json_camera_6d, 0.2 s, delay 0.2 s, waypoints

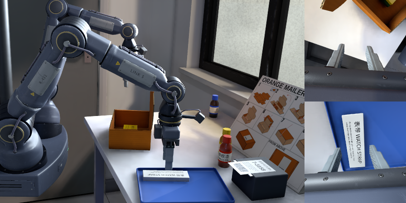R 46 180 1068, -4 96 28, 6 28 -96, 58. L -90 -78 1532, 3 98 21, -80 15 -58, 44. Base. Camera 1328, 5 -96 -28
{"right": {"position": [0.046, 0.180, 1.068], "rotation": [0.997, 0.025, 0.075, 0.065, 0.279, -0.958], "gripper": 0.058}, "left": {"position": [-0.090, -0.078, 1.532], "rotation": [0.596, 0.151, -0.789, -0.803, 0.150, -0.577], "gripper": 0.044}, "base": [0.000, 0.000, 0.000]}

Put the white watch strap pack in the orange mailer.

{"right": {"position": [0.045, 0.212, 1.080], "rotation": [0.997, 0.025, 0.075, 0.065, 0.280, -0.958], "gripper": 0.055}, "left": {"position": [-0.090, -0.078, 1.532], "rotation": [0.597, 0.150, -0.788, -0.802, 0.155, -0.577], "gripper": 0.044}, "base": [0.000, 0.000, 0.000]}
